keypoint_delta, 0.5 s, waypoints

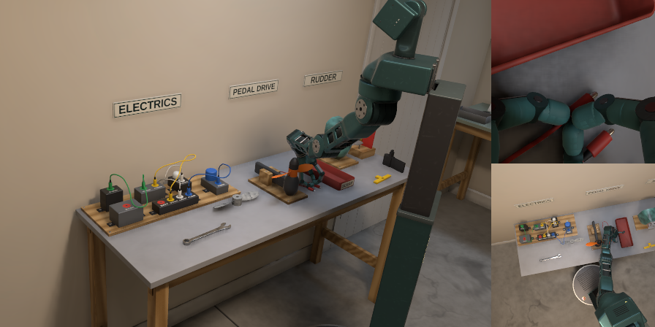R 399 967 1990, 45 84 -31, -16 -27 -95, 5, tips 0 -13 136, 7 4 133, -11 6 136. Base. Camera 1773, 4 41 91, 100 -9 0

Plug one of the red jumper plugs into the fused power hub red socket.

R501474500497499495499501505t500505498i496498499m506497497 B500500499
